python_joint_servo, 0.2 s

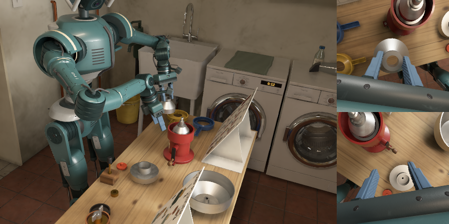R joints 75 36 -91 119 -121 74 39, 412 -53 231, 28 21 -94, 73 -68 7, 60. L joints 48 61 -61 137 -120 86 42, 353 190 242, 25 -13 -96, -47 -88 0, 39. Torso joints 497. Base. Camera 840 -1184 914, -29 84 -46, 93 36 7
right.servo_j([1.306, 0.620, -1.581, 2.084, -2.110, 1.297, 0.676])
right.gripper.move(0.060)
left.servo_j([0.837, 1.061, -1.064, 2.391, -2.100, 1.493, 0.727])
left.gripper.move(0.039)
torso.move(0.497)
base.move(0.000, 0.000, 0.000)

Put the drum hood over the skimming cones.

right.servo_j([1.308, 0.773, -1.620, 2.143, -2.039, 1.257, 0.455])
left.servo_j([0.991, 0.926, -1.041, 2.322, -1.996, 1.633, 0.783])
left.gripper.move(0.033)
